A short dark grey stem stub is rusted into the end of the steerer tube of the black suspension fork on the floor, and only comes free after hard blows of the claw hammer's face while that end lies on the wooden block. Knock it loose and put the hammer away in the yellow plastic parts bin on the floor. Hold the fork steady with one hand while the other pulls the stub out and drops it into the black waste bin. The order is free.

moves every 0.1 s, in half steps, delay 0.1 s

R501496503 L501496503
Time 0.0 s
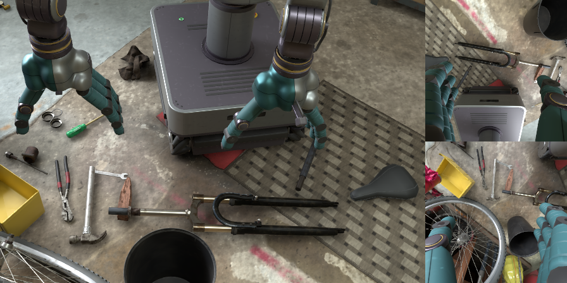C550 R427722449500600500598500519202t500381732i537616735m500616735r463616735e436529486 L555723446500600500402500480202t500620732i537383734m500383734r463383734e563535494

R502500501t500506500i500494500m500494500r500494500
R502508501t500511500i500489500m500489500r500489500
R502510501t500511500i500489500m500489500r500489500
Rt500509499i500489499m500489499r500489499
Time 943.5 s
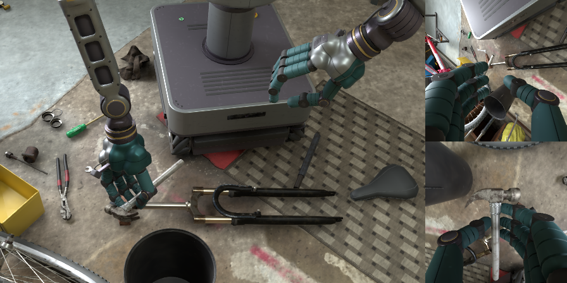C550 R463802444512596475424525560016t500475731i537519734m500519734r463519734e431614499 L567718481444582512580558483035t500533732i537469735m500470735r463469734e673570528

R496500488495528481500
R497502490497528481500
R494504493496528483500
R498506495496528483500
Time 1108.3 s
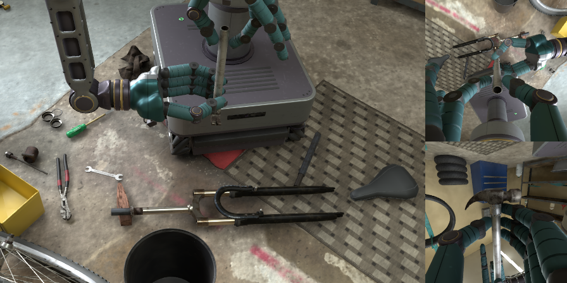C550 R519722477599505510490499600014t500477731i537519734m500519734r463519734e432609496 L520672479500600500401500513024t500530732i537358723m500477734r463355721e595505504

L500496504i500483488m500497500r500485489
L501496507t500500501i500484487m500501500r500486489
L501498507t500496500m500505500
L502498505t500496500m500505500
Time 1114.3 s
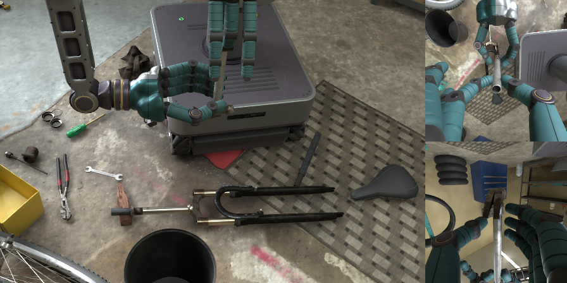C550 R519722477599505510490499600041t500464732i537534734m500533734r463534734e432609496 L520672479500600500490500600016t500525731i537375732m500481734r463375732e605515501

hold
R498494504t500502500i500498500m500499500r500498500 L501494503500508500500
R496492505i500499500m500499500r500499500 L501494503500516500500
R496492505500500496500r500498500 L501492503500520500500
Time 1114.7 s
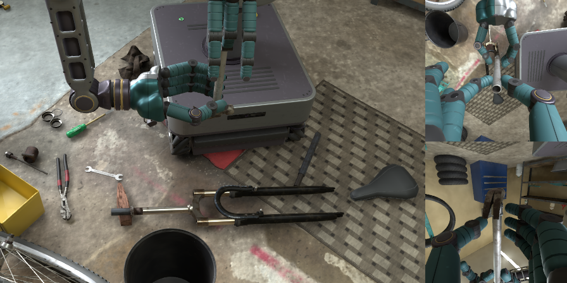C550 R519722478599505510490499600040t500464732i537533734m500533734r463533734e432609496 L520672479500600500494500600016t500525731i537375732m500481734r463375732e605515501

R498494506497500490500t500502499 L501492503500518500500
R498494506t500505499i500498500m500498500r500498500 L501492503500516500500
R498494504500500496500t500501500i500501500m500501500r500501500 L501494503500512500500
Rt500502500i500499500m500499500r500499500
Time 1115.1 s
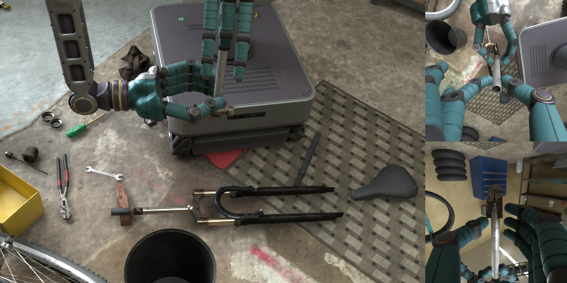C550 R518721479600500510490500600036t500468731i537532734m500532734r463531734e431612498 L520672479500600500506500600016t500525731i537375732m500481734r463375732e606516501

Rt500497501m500500501r500500501
hold
hold
hold
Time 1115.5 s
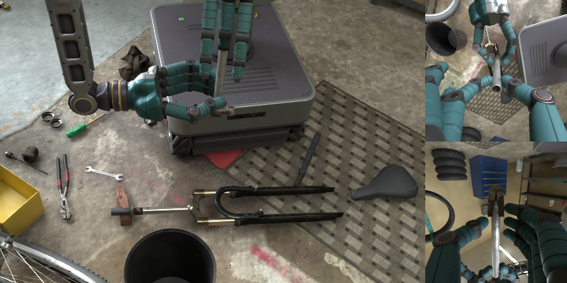C550 R518721478600500510490500600038t500466732i537532734m500532735r463532735e431613498 L520672479500600500508500600016t500525731i537375732m500481734r463375732e606516501

Rt500505500i500496500m500494499r500494499
Rt500505500
Rt500505500m500494500r500494500
Rt500505500i500496500m500495500r500495500
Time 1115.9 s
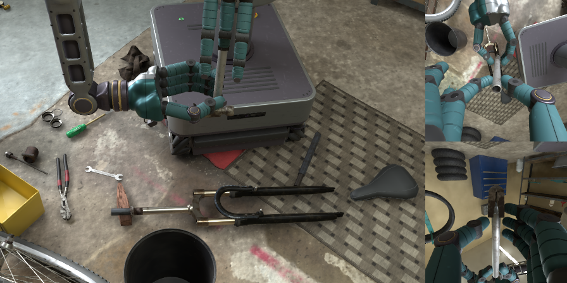C550 R518721478600500510490500600030t500469732i537529734m500527734r463527734e431613498 L520672479500600500508500600016t500525731i537375732m500481734r463375732e606516501

Rt500505500m500496500r500495500
Rt500505500i500496501m500495500r500494500
Rt500505500i500496500m500495500r500495500
Rt500501500i500496500m500495500r500499500
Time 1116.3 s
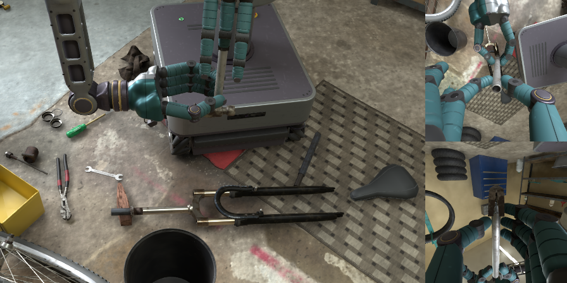C550 R518721478600500510490500600020t500474732i537525735m500523735r463522735e431613498 L520672479500600500508500600016t500525731i537375732m500481734r463375732e606516501

Rt500499500i500495500m500500499
Ri500495500m500501499r500501499
Rt500502499i500501500m500499499r500499499
Rt500509497i500498499m500495499r500495499
Rt500517494i500495497m500491498r500492498
Rt500521492i500490497m500489497r500489497
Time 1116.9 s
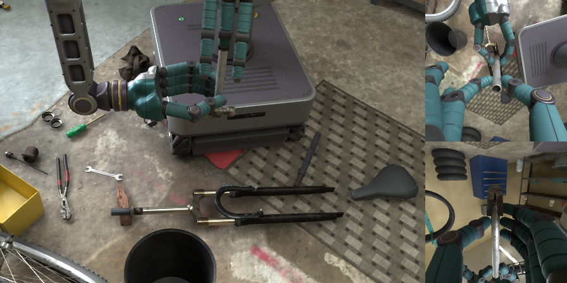C550 R518721478600500510490500600019t500474732i537522735m500521734r463521734e431613498 L520672479500600500508500600016t500525731i537375732m500481734r463375732e606516501

Ri500491496
Rm500489496r500490496
hold
Ri500491497
hold
Lt500487495m500520492
Lt500495499m500507498
Lt500501500m500499500
Lt500501500
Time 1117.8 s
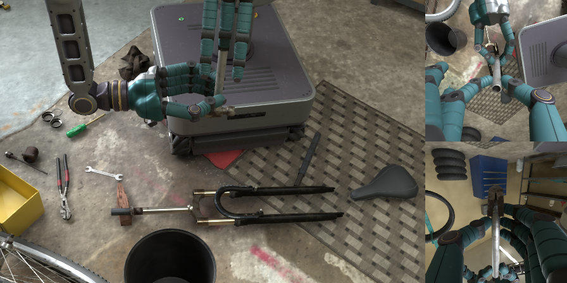C550 R518721478600500510490500600016t500476732i537521734m500520734r463520734e431613498 L520672479500600500508500600016t500525731i537375732m500480734r463375732e606516501

Lt500502499m500499499
Lt500502499m500499499
Lt500506500i500493497m500493500r500493497
Lt500509500i500480489m500488500r500479489
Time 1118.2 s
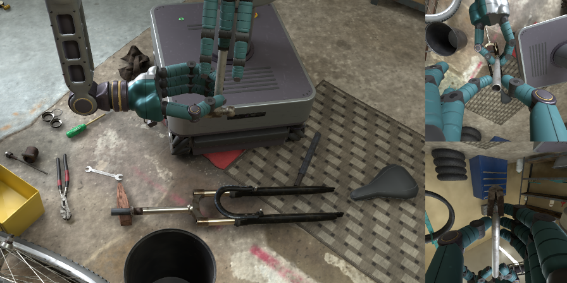C550 R518721478600500510490500600016t500476732i537521734m500520734r463520734e432613498 L520672479500600500508500600021t500527731i537375732m500478734r463375732e606516501

Lt500507501i500478488m500491501r500474485
Lt500503500i500478487m500495500r500476485
Li500482487r500481486
Li500485488r500487490
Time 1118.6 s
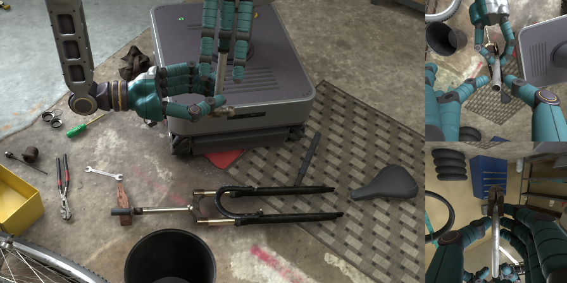C550 R518721478600500510490500600016t500476732i537521734m500520734r463520734e431613498 L520672479500600500508500600038t500535732i537352720m500468735r463350718e606516501

Li500490491r500493494
Li500493494r500496496
hold
Lr500499498
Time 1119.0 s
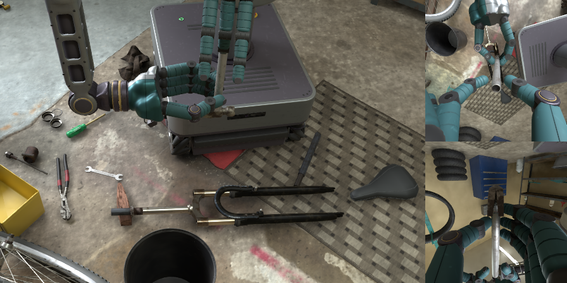C550 R518721478600500510490500600016t500476732i537521734m500520734r463520734e431613498 L520672479500600500508500600038t500534731i537338708m500468734r463337708e606516501

Lr500495495
Lr500496496
L499500502r500496496
Lr500496496
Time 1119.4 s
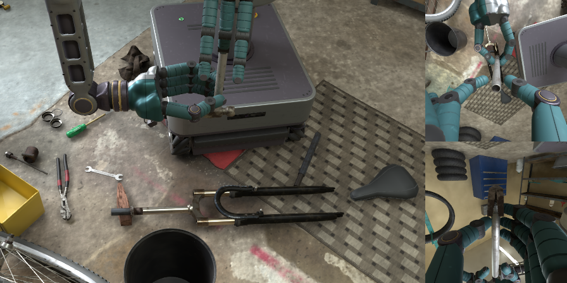C550 R518721478600500510490500600016t500476732i537521734m500520734r463520734e431613498 L520672479500600500508500600038t500534731i537336706m500468734r463341711e606516501

Lr500496496
Lr500496496
hold
Lr500492493
L504488502t500501500m500499500
L507472503
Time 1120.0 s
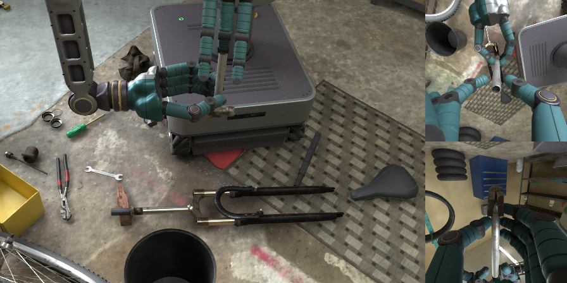C550 R518721478600500510490500600016t500476732i537521734m500520734r463520734e431613498 L520672479500600500508500600038t500534731i537336706m500468734r463344714e606516501

L509454504r500494494
L511442505r500496496
R493504501498500504500 L514446503r500496496
R481522499498498510500 L514458503501498503500r500494495
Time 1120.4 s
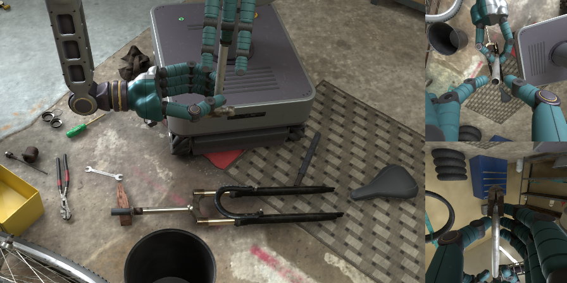C550 R518721478600500510490500600016t500476732i537521734m500520734r463520734e432613498 L521665480500600499508501600040t500535731i537336706m500467734r463340710e609511504

R467540497498496516500 L509492504500494504500
R458550496498496521500 L503530503501492507500r500496496
R455554494497496523500 L497560503501492507500r500500499
R455556494496496524500t500518493i500492497m500488496r500490496 L495570502499494508500r500501501
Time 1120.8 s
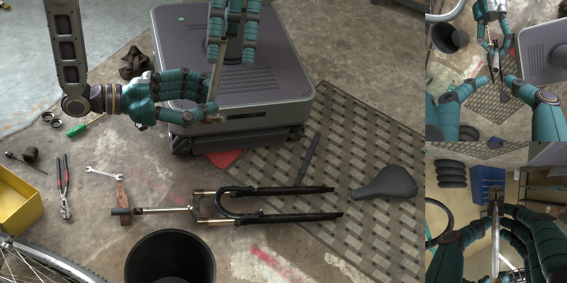C550 R512729478599509512488500599016t500476732i537521734m500520734r463520734e432614498 L523663480497600499504501600040t500535731i537336706m500467734r463335706e613509505

R455554494496496524500 L495570502498494510500
R455554493496496526500 L497570503498492510500
R454554492496496526500 L497572501496492509500
R453552489496496526500 L497574501496492509500
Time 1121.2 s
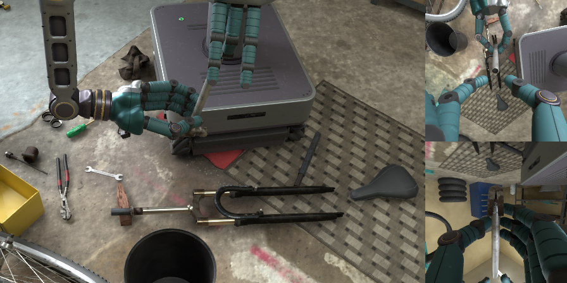C550 R503742476596525515485500599016t500476732i537521734m500520734r463519734e433614498 L521678480491600499499501600040t500535731i537336706m500467734r463335706e612519501

R452552491495494528500 L497574503495492511500
R453552487495494528500 L497576503497490512500
R453552487494494530500 L497578503495490511500
R451550487492496529500 L495580502495492511500
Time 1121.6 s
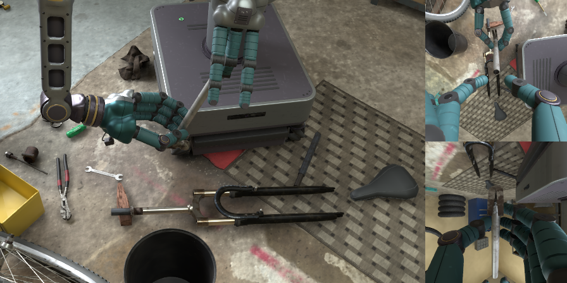C550 R493755474589542517481500598016t500475732i537521734m500520734r463519734e435615497 L520694480485599498493502600040t500535731i537336706m500467734r463336707e612530497

R454548486492496529500 L495580502495492511500e508576486
R453548487492494529500 L497582503497490512500
R457546484494494530500 L495584502497490514500
R459544485494494530500 L496584500495490511500
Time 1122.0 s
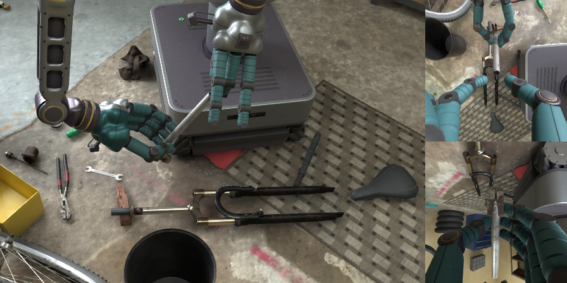C550 R483767471579558518478500597016t500475732i537521734m500520734r463519734e437614495 L519711480479598496487502599040t500535731i537336706m500467734r463336707e612544495

R461542484492494529500 L495584502495490511500e526604500
R462542487492494531500 L493582501495490511500e534614507
R463540485490494530500 L496584500495490511500
R466536484490494529500 L496582500495490513500
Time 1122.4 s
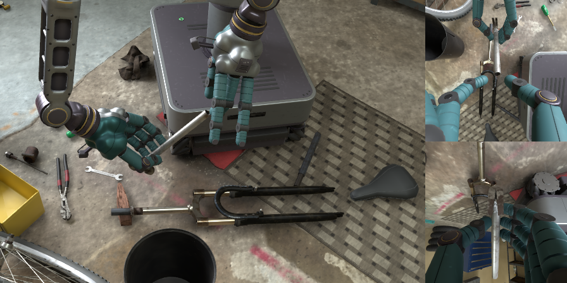C550 R475778468566573518473500596016t500475732i537521734m500520734r463519734e442612492 L517729480473596493481501598040t500535731i537336706m500467734r463336707e616563494

R467538486492494529500 L497586503495490513500e540618525
R474536485492496529500 L497584503495490511500e541624532
R476534486490496530500 L495584502494490510500e537622537
R476534486490494529500 L494582500494490510500e532618543
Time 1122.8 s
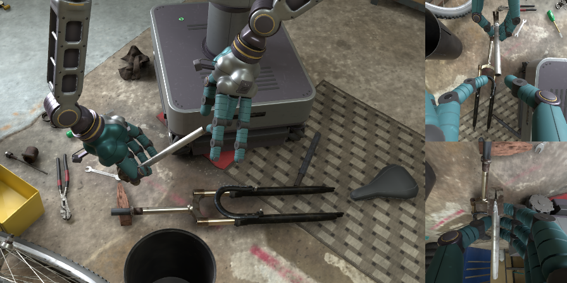C550 R468787465550585516470500595016t500475732i537521734m500520734r463519734e447611489 L516746480466594491475501597040t500535731i537336706m500467734r463336707e621583498

R477540486492494525500 L495582502495490511500e528616548
R484548487494494519500 L495582502495488511500e524612551
R486554492495494513500 L495578502495490511500e520606551
R490552492496496509500 L495568502494492508500e516596552
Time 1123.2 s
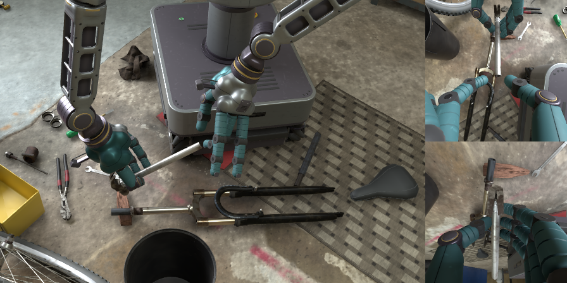C550 R462797462535593513466500594016t500475732i537521734m500520734r463519734e454614488 L514764479461591487469500595040t500535731i537336706m500467734r463336707e624604505

R492544494498496506500 L498552499495492507500e513576547
R498532495496498505500 L499538502495494507500
R496520498 L500522500
L499508502
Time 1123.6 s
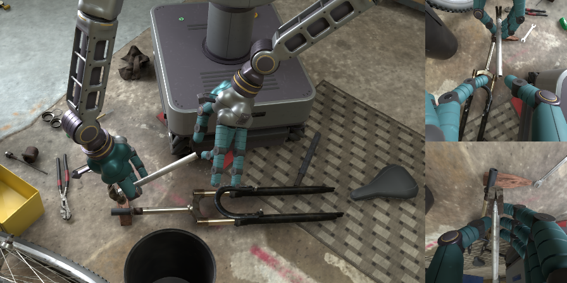C550 R461807461532594514463499593016t500475732i537521734m500520734r463519734e458627495 L513776479457589484464499593040t500535731i537336706m500467734r463336707e626618512

hold
L501498503500498500500
R502492501
hold
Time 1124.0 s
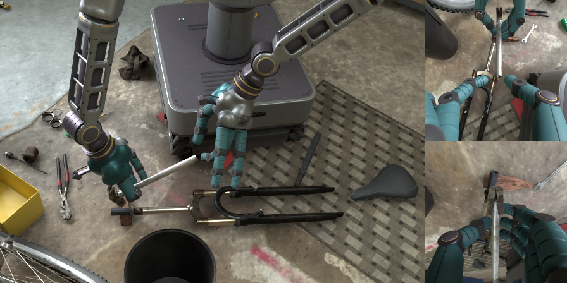C550 R461809460531594512463500593016t500475732i537521734m500520734r463519734e458628496 L513777479456588483464500593040t500535731i537336706m500467734r463336707e626620514

hold
hold
R500490500 L500496500
R498488499
hold
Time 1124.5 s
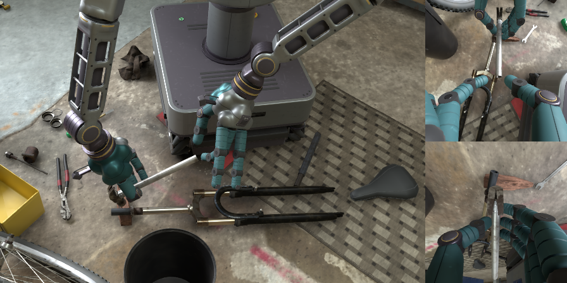C550 R461809460531594512464500593016t500475732i537521734m500520734r463519734e458628495 L513777479456588483463500593040t500535731i537336706m500467734r463336707e626620514

L500496500
hold
hold
R502496496 L498508499t500499500m500501500
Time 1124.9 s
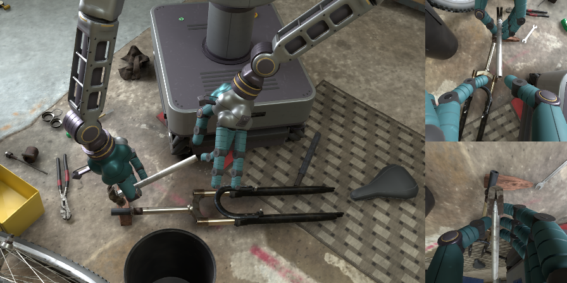C550 R461809460531594512464500593016t500475732i537521734m500520734r463519734e458627495 L513777479456588483463500593040t500535731i537336706m500467734r463336707e626620514

R505498493m500487495r500491497 L496520498i500502502m500503499r500501501
R506504492 L493528497i500500501m500501500r500500499
R505506493 L494526493t500498500i500502502m500503499r500501501
R502506496 L493524495t500501500i500500499m500499500r500500499
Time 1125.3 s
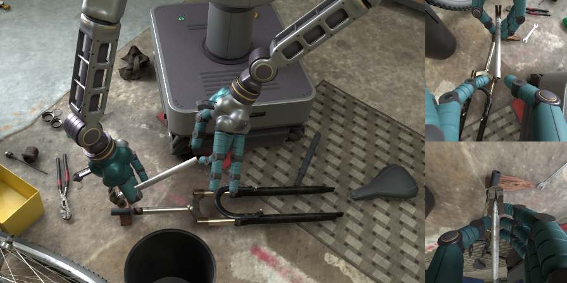C550 R461810459531594512463500593016t500475732i537521734m500520734r463519734e459630496 L512782478456588483463499593038t500535731i537336707m500469734r463338708e623622514

R501504498 L494520498t500500501m500499501r500495495
R501502498 L498514499i500495495m500499501r500496496
R502500501 L501508498i500494494r500496496
L500502500i500493494r500496496
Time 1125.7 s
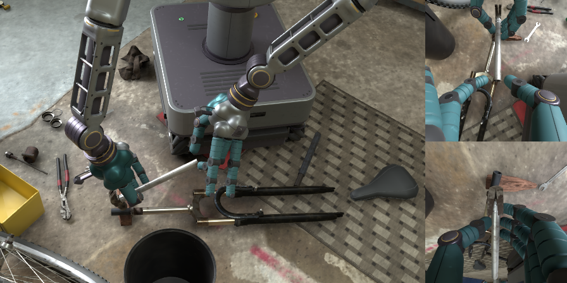C550 R462812459531594513463500593016t500475732i537521734m500520734r463519734e460634500 L511786478456588483464499593038t500535732i537342712m500468735r463340710e618625514

R498494499
Li500494494r500496496
Li500498497
Li500499499r500496496
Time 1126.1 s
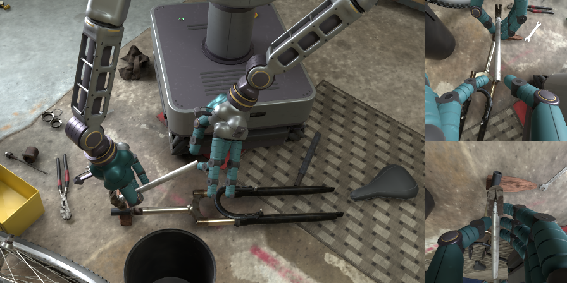C550 R462812458531594512464500593016t500475732i537521734m500520734r463519734e460635500 L511787478456588483463500593038t500534732i537338708m500468735r463342712e618625514

Lr500496496
Li500496496r500496496
R499496502 Li500495495r500496496
Lr500491492
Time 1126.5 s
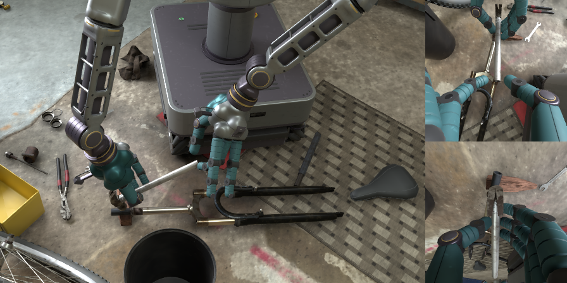C550 R462812458531594512464500593016t500475732i537521734m500520734r463519734e460635500 L511787478456588483463500593038t500534732i537340710m500468735r463345715e618625514

hold
Li500494494
R500494500 Li500494494
Lr500494495
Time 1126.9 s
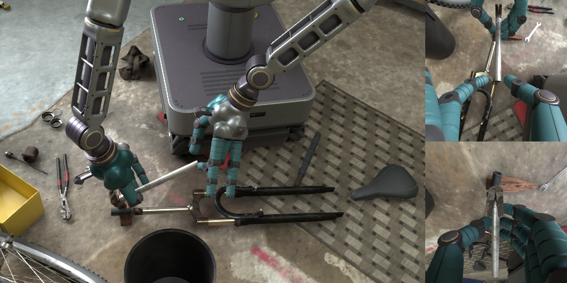C550 R462813458531594512464500593016t500475732i537521734m500520734r463520734e460635500 L511787478456588483463500593038t500534732i537340711m500468735r463340710e618625514

L492502499502500496500t500499500m500501500
R499494502 L477510493503500486500r500496497e425484467
L463516489507500477500e384478457
L461520489510502471500r500501501e360474458
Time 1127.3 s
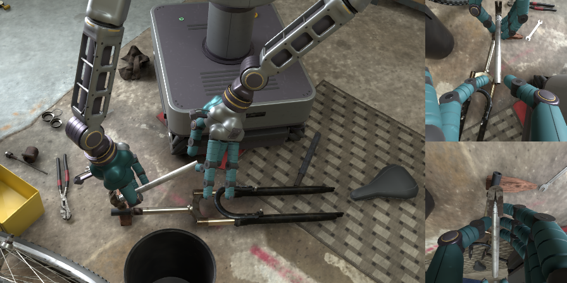C550 R462813458531594512464500593016t500475732i537521734m500520734r463520734e460635500 L508789477461591485463500593037t500534732i537340711m500469735r463335706e613624512

L469522492509502473500r500497497e356472467
L480524496507502477500r500496496e375482483
L496522498505500483500r500498498e415498497
L504518500503500488500r500497497e448508505
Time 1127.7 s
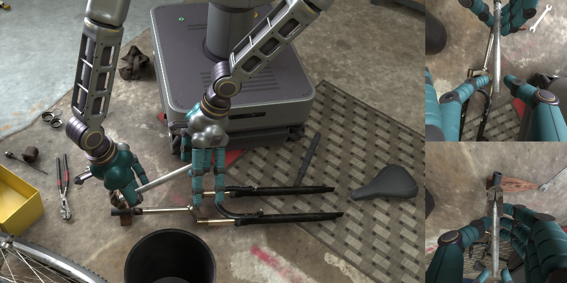C550 R462813458531594512464500593016t500475732i537521734m500520734r463520734e460634499 L503795476476597492464499593036t500534732i537340711m500469735r463338709e587620505

L506512502500500494500
L502502501
hold
hold
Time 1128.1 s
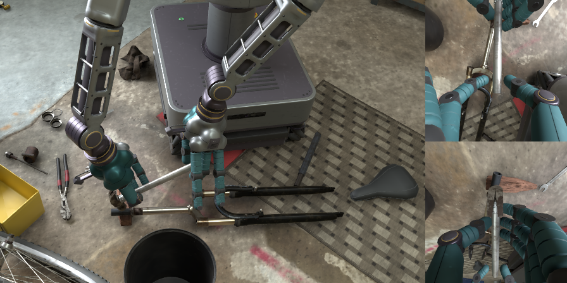C550 R462813458531594512464500593016t500475732i537521734m500520734r463520734e460634499 L504798476480598493464500593036t500534732i537340711m500469735r463339709e580621506

L499496502
Lt500496500i500495496m500503500r500497497
Lt500494500m500505500
Lm500505500
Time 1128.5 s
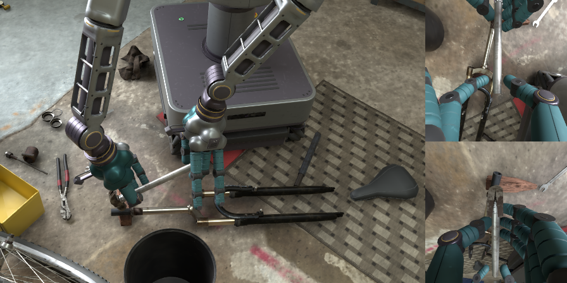C550 R462813458531594512464500593016t500475732i537521734m500520734r463520734e460634499 L504798476480598492464500593034t500532732i537339709m500470735r463339710e580620506

Lt500494500m500505500
Lt500494500m500505500
Lt500494500m500505500
Lt500500499m500505500
